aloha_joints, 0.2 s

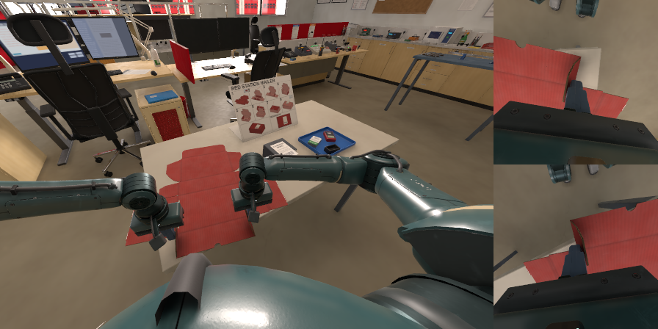R joints 62 37 -81 114 67 -92 76, 376 -114 65, -1 -1 -100, 1 100 -1, 0. L joints 92 37 -116 115 81 -67 79, 375 133 64, -1 -1 -100, 1 100 -1, 0. Torso joints 416. Base. Head -16 43. Camera 109 -23 549, 70 -20 -68, -27 -96 0
[1.610, 0.648, -2.023, 2.013, 1.415, -1.166, 1.376, 0.00, 1.081, 0.638, -1.406, 1.987, 1.165, -1.612, 1.319, 0.00, 0.416, 0.000, 0.000, 0.000, -0.278, 0.750]

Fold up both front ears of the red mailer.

[1.582, 0.566, -2.036, 1.968, 1.399, -1.138, 1.422, 0.00, 1.063, 0.570, -1.426, 1.938, 1.130, -1.598, 1.341, 0.00, 0.415, 0.000, 0.000, 0.000, -0.276, 0.750]
